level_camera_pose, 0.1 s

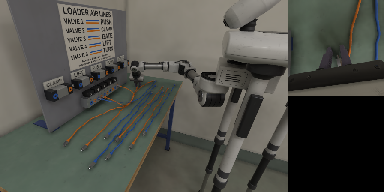R -40 487 1210, 9 87 49, 98 0 -18, 23. Base. Camera 503, 1 44 90, 100 -2 0
R490622553509587549598500482023 B500500500

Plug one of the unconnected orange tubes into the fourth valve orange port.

R490622551509587549598500482022
